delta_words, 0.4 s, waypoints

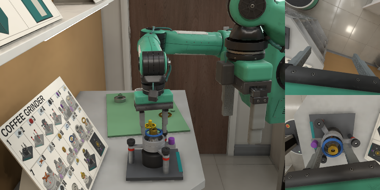R 23 448 930, 0 100 0, -99 0 -15, 55. L 171 256 556, 0 100 0, 13 0 -99, 110. Camera 1457, -1 34 94, 100 3 0

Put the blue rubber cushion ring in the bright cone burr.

R down 10 tipaway 0 close 4 L right 0
